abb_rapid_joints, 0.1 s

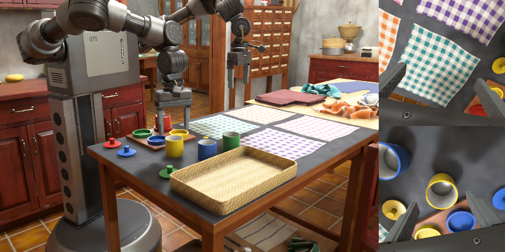R joints 110 9 -118 91 -65 19 -158, 545 -95 99, 0 0 -100, -50 -86 0, 76. L joints 121 24 -124 85 -72 30 148, 588 255 196, 0 0 -100, 0 -100 0, 110. Torso joints 642. Base. Camera 1182 -866 418, -57 76 -30, 80 59 -1
T_ROB_R: MoveAbsJ [110.0,8.8,-117.6,91.4,-65.2,19.4,-157.9], vmax, fine, tool0;
T_ROB_R: g_MoveTo 75.7;
T_ROB_L: MoveAbsJ [121.5,23.5,-124.3,85.2,-71.9,30.2,147.8], vmax, fine, tool0;
T_ROB_L: g_MoveTo 110.0;
Set_torso [641.7];
Set_base [0.0,0.0,0.0];

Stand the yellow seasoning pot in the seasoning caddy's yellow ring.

T_ROB_R: MoveAbsJ [109.7,8.8,-117.7,91.5,-65.0,19.0,-157.8], vmax, fine, tool0;
Set_base [0.2,0.0,0.0];
